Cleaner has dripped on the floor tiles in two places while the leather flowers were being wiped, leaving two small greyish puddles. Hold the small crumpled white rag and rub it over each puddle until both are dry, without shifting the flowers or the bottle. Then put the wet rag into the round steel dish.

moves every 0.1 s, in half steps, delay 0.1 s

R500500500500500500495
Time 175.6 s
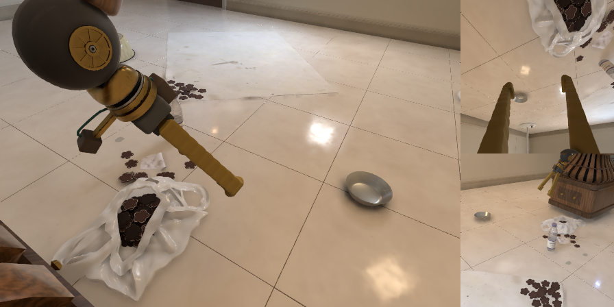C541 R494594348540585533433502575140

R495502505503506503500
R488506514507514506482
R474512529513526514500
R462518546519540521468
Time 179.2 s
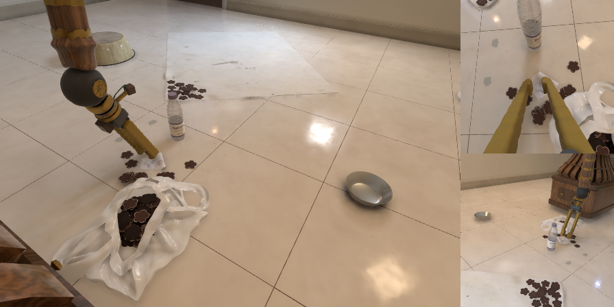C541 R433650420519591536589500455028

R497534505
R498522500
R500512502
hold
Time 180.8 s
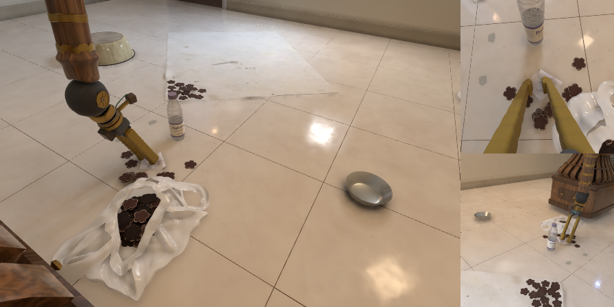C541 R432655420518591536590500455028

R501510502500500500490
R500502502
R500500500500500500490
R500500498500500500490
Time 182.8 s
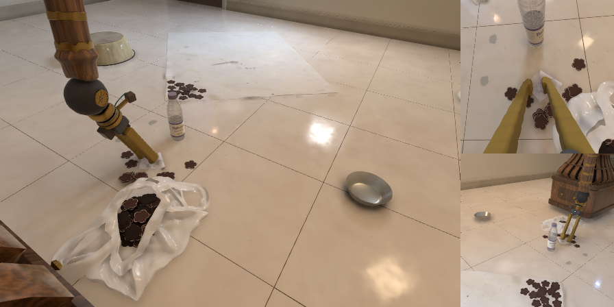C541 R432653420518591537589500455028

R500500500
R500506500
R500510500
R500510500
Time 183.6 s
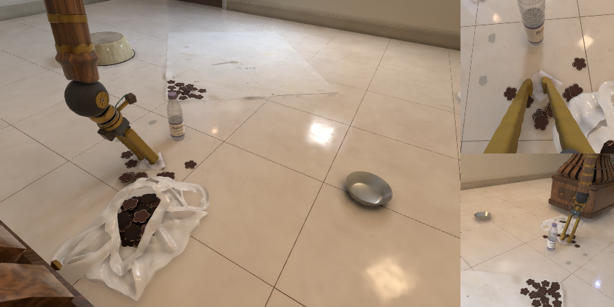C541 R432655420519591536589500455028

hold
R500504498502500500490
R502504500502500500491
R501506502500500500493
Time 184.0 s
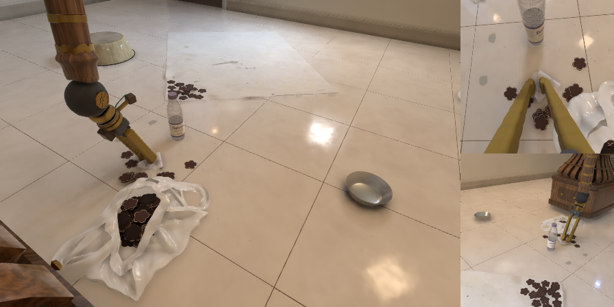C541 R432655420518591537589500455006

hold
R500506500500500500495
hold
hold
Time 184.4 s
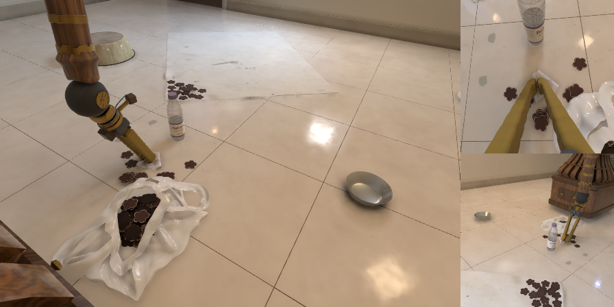C541 R432655420518591536589500455001

hold
hold
hold
hold
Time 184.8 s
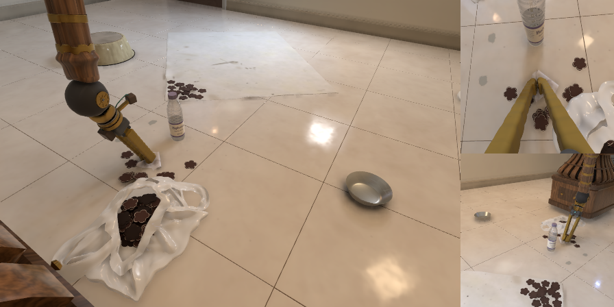C541 R432655420518591536589500455001

R500502500
R500500500
R501494502
R499476504
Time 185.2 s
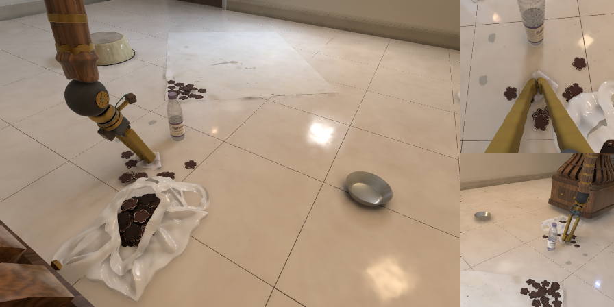C541 R432654420518591536589500455001

R494446509
R488420514
R485404519500500500500
R482402522
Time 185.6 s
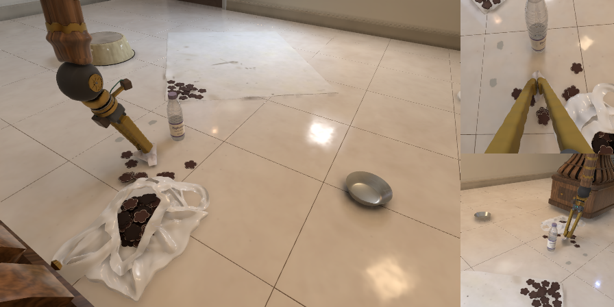C541 R430639423518591537590500456001

R485422519
R488448514
R494474507
hold
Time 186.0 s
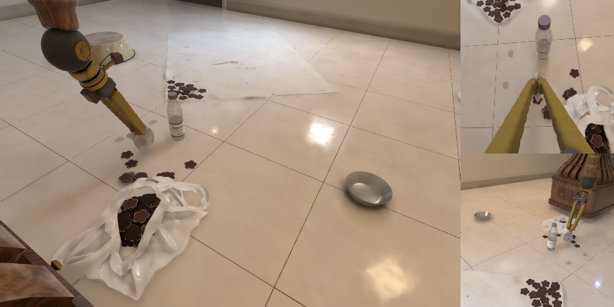C541 R427627426518591537589500455001

hold
hold
hold
hold
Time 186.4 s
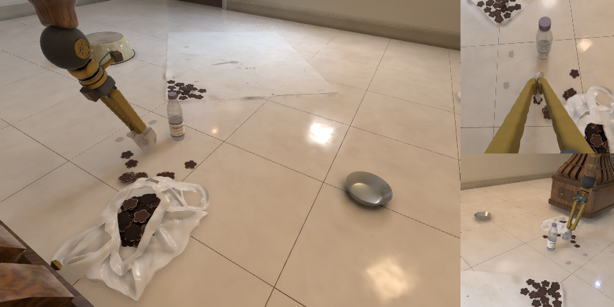C541 R427627426518591537589500455001

hold
hold
hold
hold
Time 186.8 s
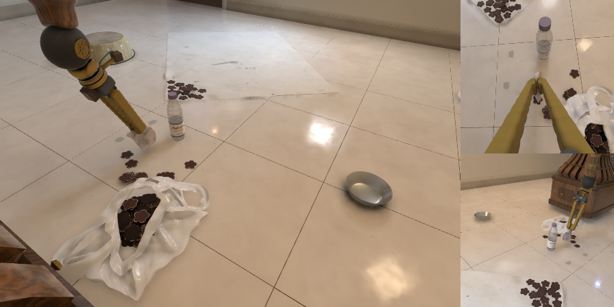C541 R427627426518591537589500455001

hold
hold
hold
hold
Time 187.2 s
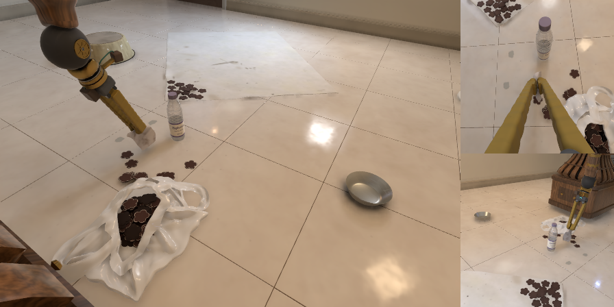C541 R427627426518591537589500455001

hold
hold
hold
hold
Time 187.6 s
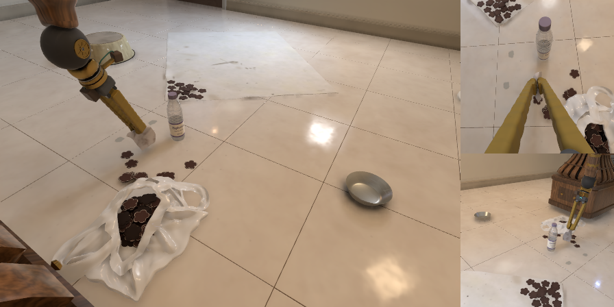C541 R427627426518591537589500455001

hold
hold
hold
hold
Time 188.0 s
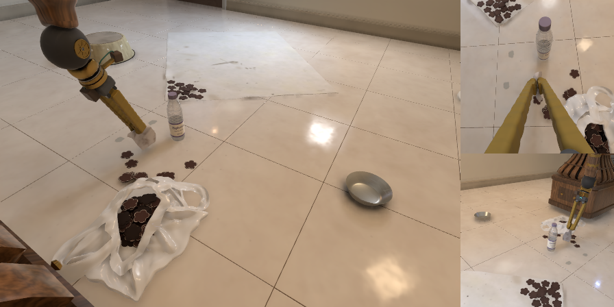C541 R427627426518591537589500455001

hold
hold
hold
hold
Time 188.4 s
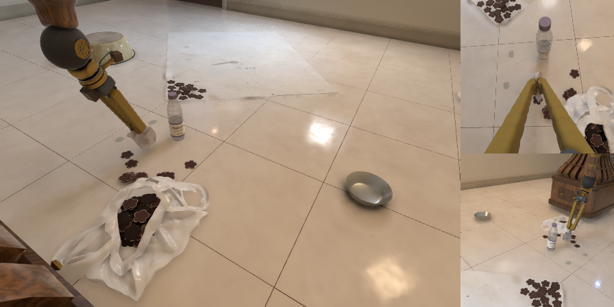C541 R427627426518591537589500455001

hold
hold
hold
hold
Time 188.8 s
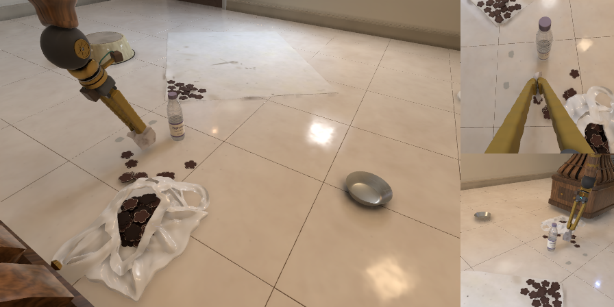C541 R427627426518591537589500455001

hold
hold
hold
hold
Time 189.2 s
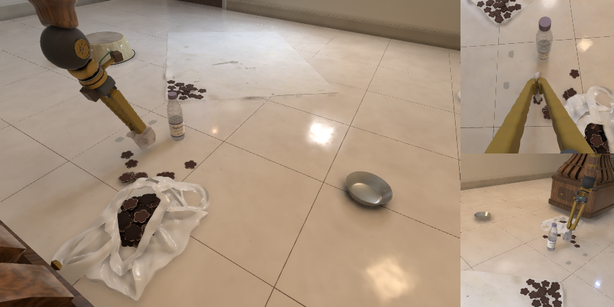C541 R427627426518591537589500455001

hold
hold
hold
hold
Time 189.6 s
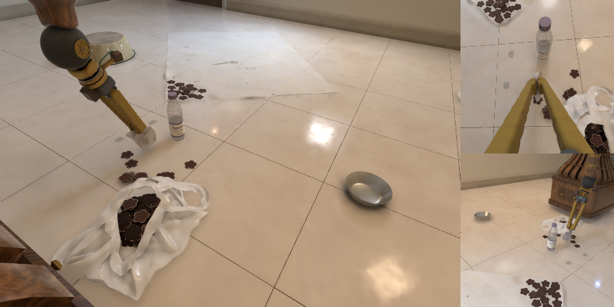C541 R427627426518591537589500455001

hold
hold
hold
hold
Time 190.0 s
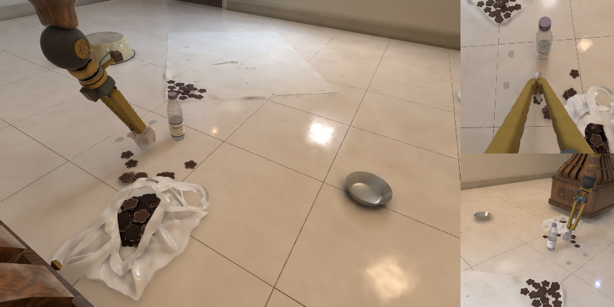C541 R427627426518591537589500455001

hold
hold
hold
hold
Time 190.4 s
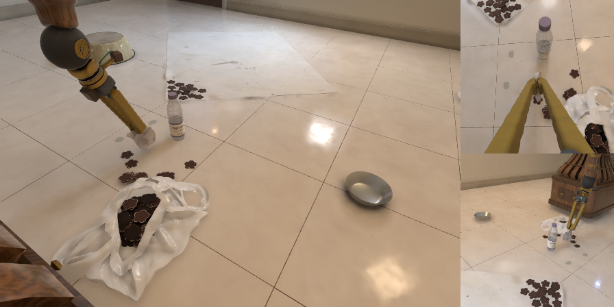C541 R427627426518591537589500455001

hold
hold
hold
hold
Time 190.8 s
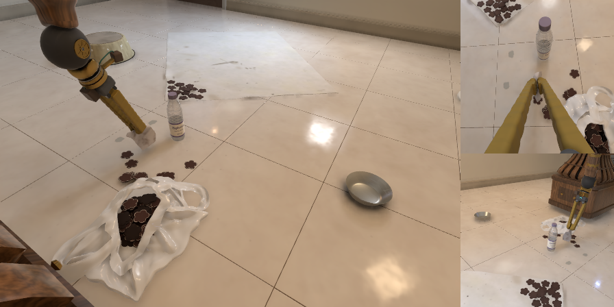C541 R427627426518591537589500455001

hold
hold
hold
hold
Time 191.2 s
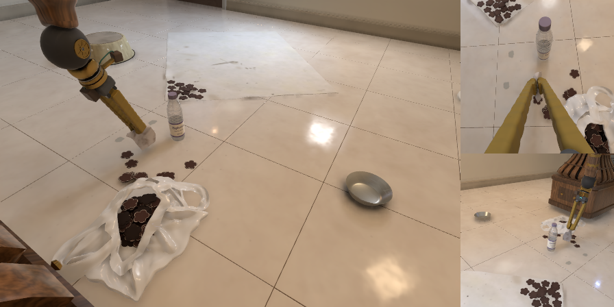C541 R427627426518591537589500455001

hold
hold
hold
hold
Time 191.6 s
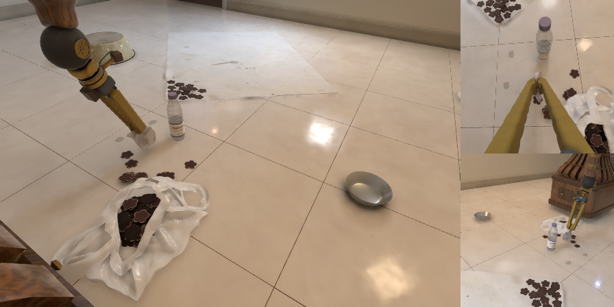C541 R427627426518591537589500455001

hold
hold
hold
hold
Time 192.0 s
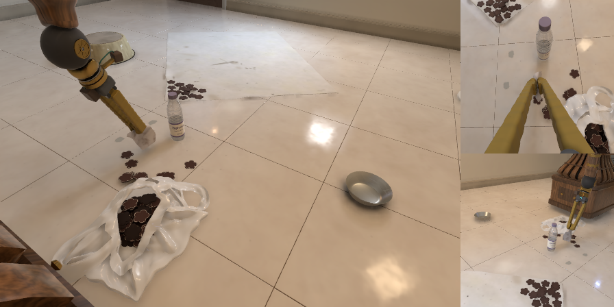C541 R427627426518591537589500455001

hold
R498500501500498500500
R489504510500492500500
R478508521502482500500
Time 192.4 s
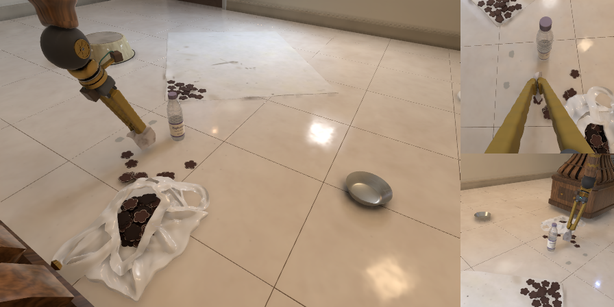C541 R426627427517591537591500458001

R464514536502472500500
R453518546502464500500
R448520551502462499500
R447522548502460500500
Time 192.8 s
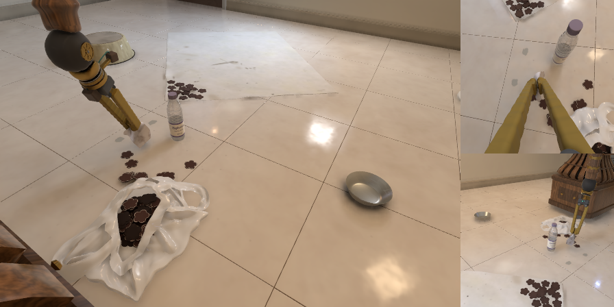C541 R415631438507591542599499484001

R447524548502462500500
R446528544504466501500
R439548528502478500500
R435566513501488502500
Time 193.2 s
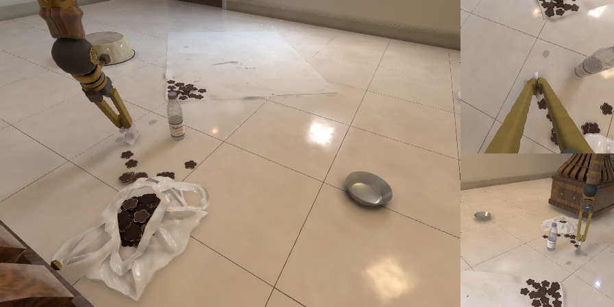C541 R402640445499590543600499505001

R435572506
R442566502
R454550493
R467532485
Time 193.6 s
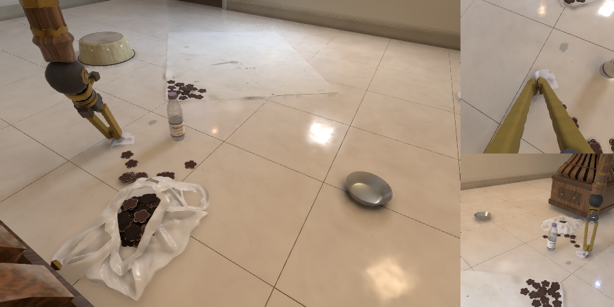C541 R391653445498590543600500506001

R480516481
R490504481
R493498494
R493498513
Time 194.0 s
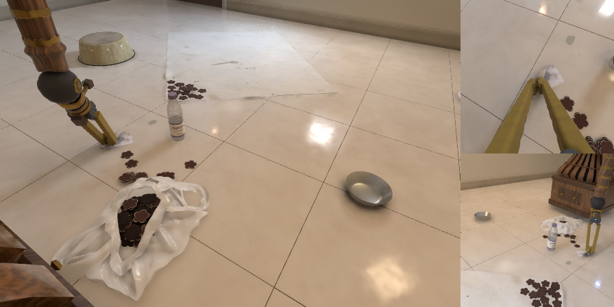C541 R389654442497590544600500506001

R493498529
R493500535
R494500532
R494498523
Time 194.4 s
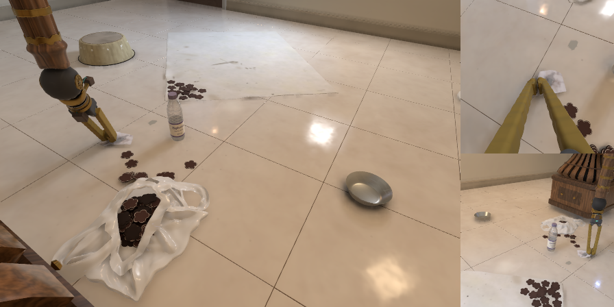C541 R387654449497590543600500506001

R493498504
R493500488
R495500480
R497500481
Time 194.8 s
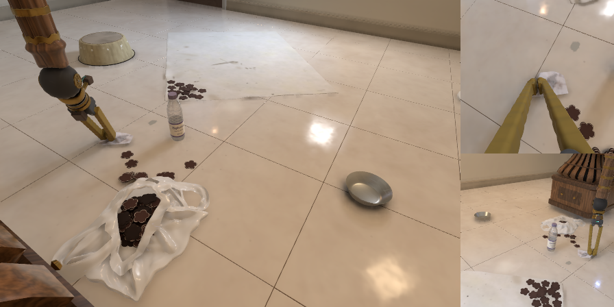C541 R386654447497590544600500506001

R497498489
hold
hold
hold
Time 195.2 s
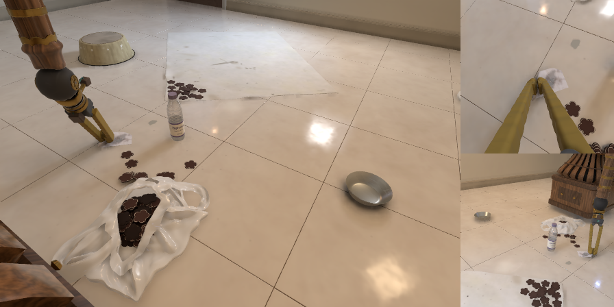C541 R385654446497590544600500506001

hold
hold
hold
hold
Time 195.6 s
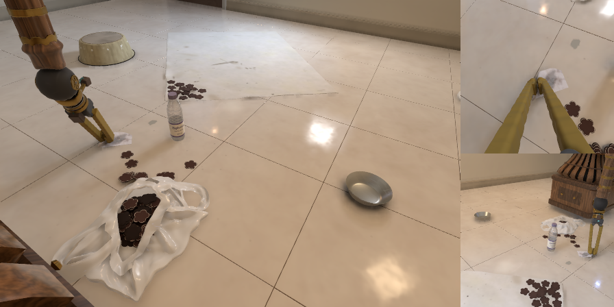C541 R385654446497590544600500506001

hold
hold
hold
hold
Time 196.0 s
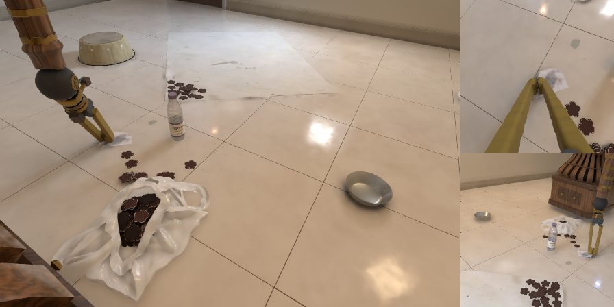C541 R385654446497590544600500506001

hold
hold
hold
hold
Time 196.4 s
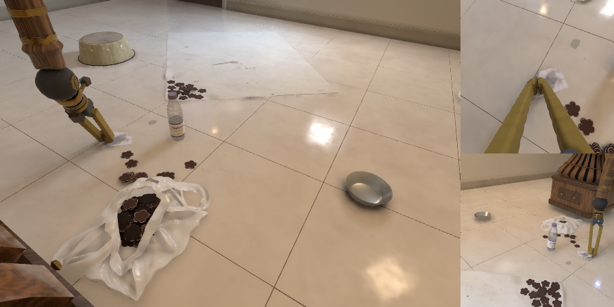C541 R385654446497590544600500506001

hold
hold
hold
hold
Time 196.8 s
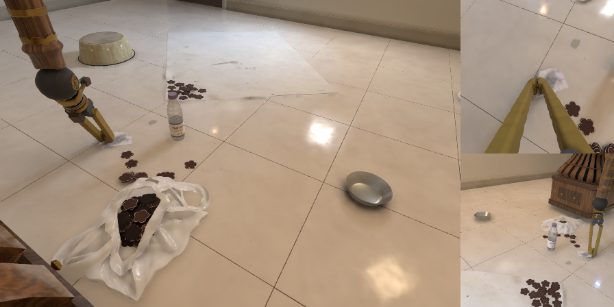C541 R385654446497590544600500506001

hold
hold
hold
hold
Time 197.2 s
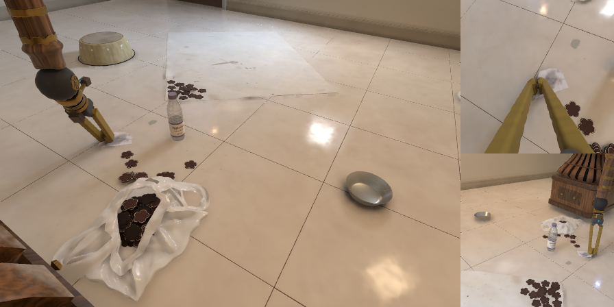C541 R385654446497590544600500506001

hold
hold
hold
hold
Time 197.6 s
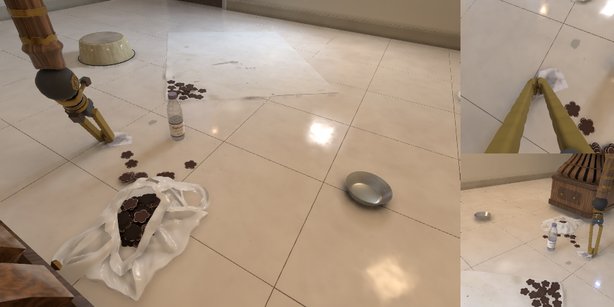C541 R385654446497590544600500506001

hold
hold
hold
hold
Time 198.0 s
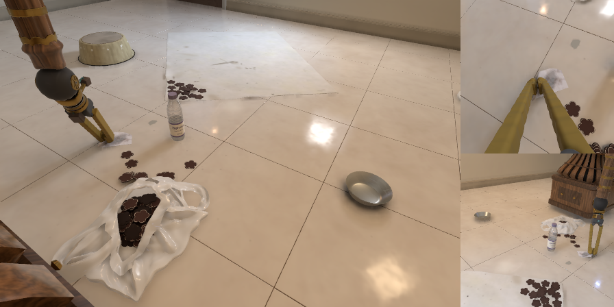C541 R385654446497590544600500506001

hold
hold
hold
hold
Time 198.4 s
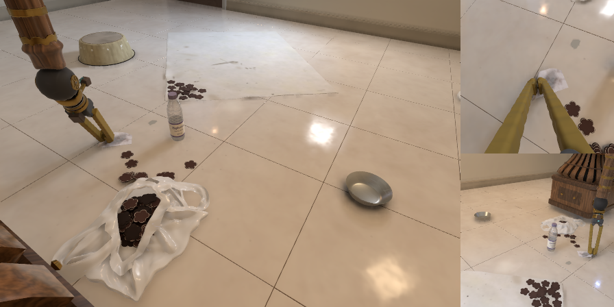C541 R385654446497590544600500506001

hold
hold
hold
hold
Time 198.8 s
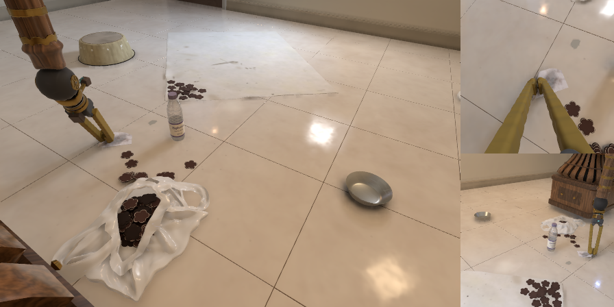C541 R385654446497590544600500506001

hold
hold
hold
R500500492
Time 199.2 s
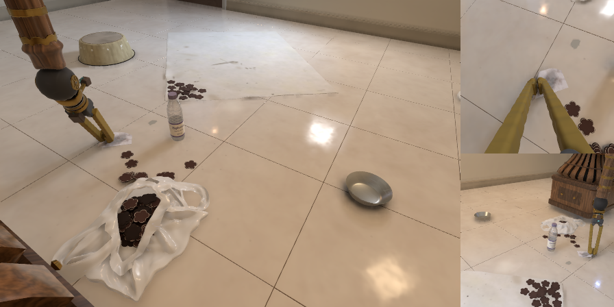C541 R385654446497590544600500506001

R498500485
R494500482
R494500484
R495500495
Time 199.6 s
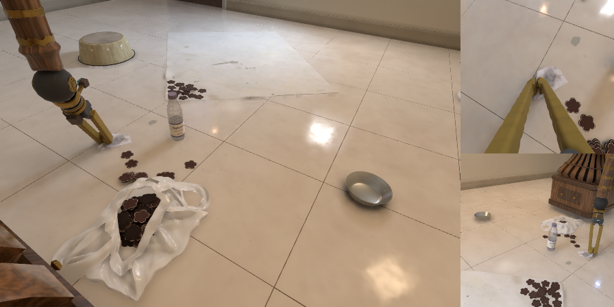C541 R385654443497590544600500506001

R496498509
R494498523
R494498532
R495500528
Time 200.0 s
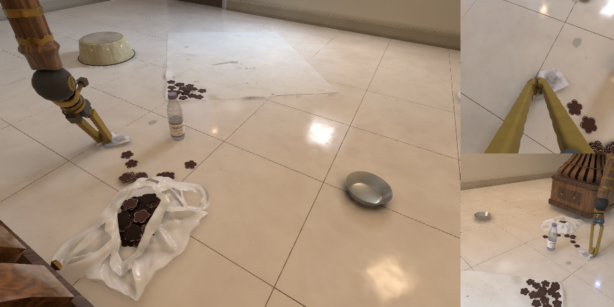C541 R384654447497590543600500506001

R495500521
R494500507
R494498492
R493498478
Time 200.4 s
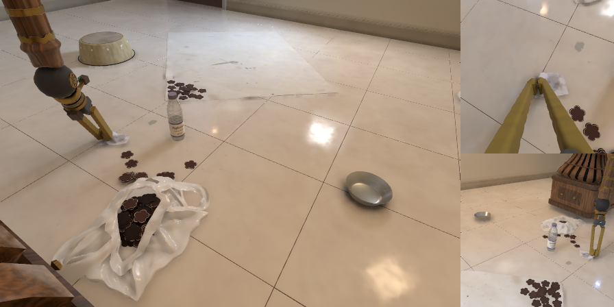C541 R382654448497590543600500506001

R493500469
R493500469
R494498476
R494498490
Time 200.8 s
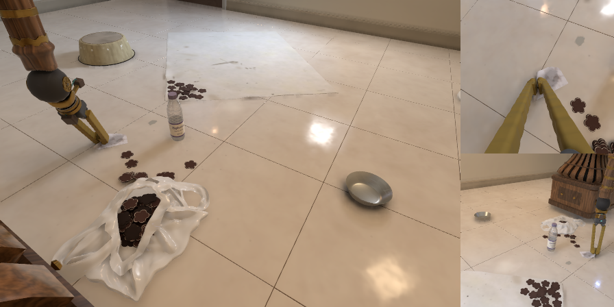C541 R381654442497590544600500506001

R495498505
R492494516
R491484520
R490466516
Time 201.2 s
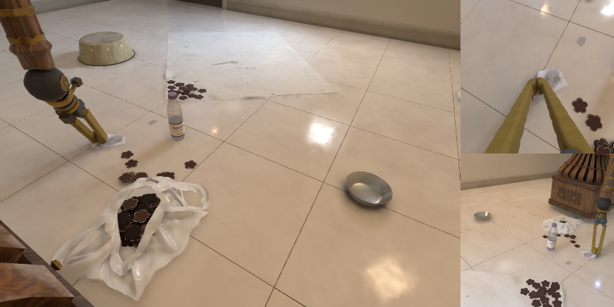C541 R379652446497590544600500506001

R491448510
R506426510
R519412515
R523422514
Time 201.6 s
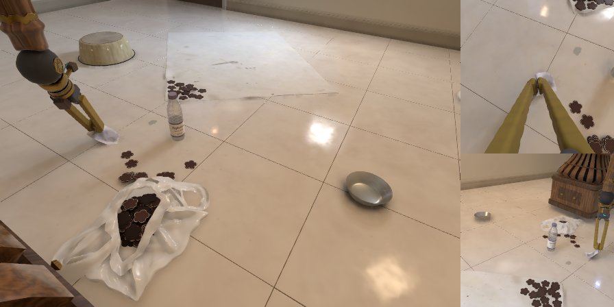C541 R381636448497590544600500506001

R518442511
R509470506
R503490503
hold
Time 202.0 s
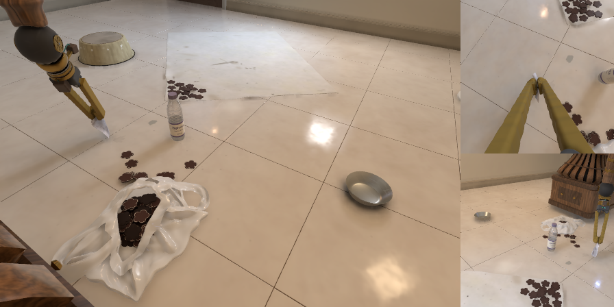C541 R383630449497590544600500506001

hold
hold
hold
hold
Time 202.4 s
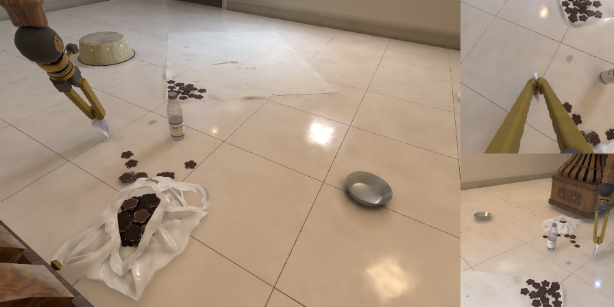C541 R383630449497590544600500506001

hold
hold
hold
hold
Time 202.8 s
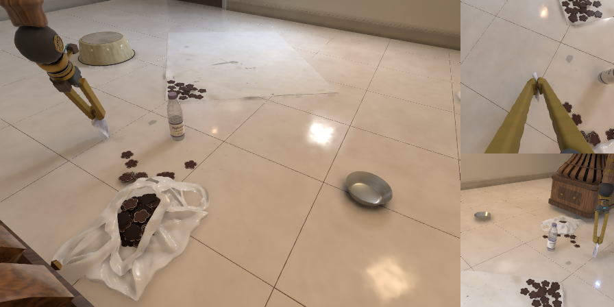C541 R383630449497590544600500506001

hold
hold
hold
hold
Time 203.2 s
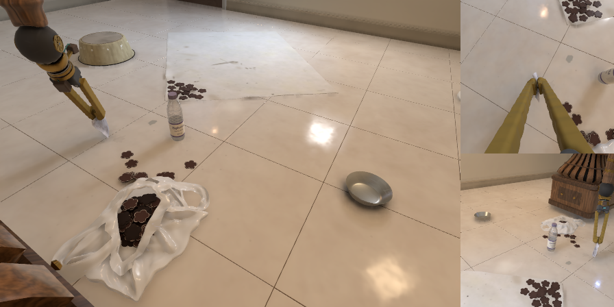C541 R383630449497590544600500506001

hold
hold
hold
hold
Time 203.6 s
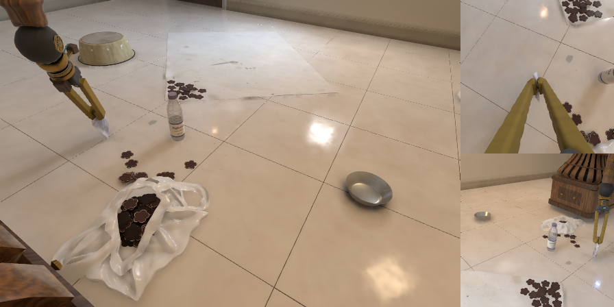C541 R383630449497590544600500506001

R520498509500502500500
R544498521
R569498536500504500500
R590498545502506500500
